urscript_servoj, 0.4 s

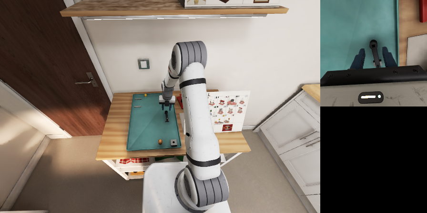R joints -8 43 105 0 32 13, 581 76 927, 0 0 -100, -9 -100 0, 42. Torso joints 610. Base. Head -2 50. Camera 1 147 1638, 65 -2 -76, -4 -100 0
servoj([-0.1463, 0.7552, 1.8365, -0.0021, 0.5532, 0.2349])
rq_move(157)
set_torso([0.610])
set_base([0.000, 0.000, 0.0000])
set_head([-0.0372, 0.8671])

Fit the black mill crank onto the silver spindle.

servoj([-0.1465, 0.8279, 1.8239, -0.0019, 0.4938, 0.2362])
set_base([0.000, 0.000, -0.0004])
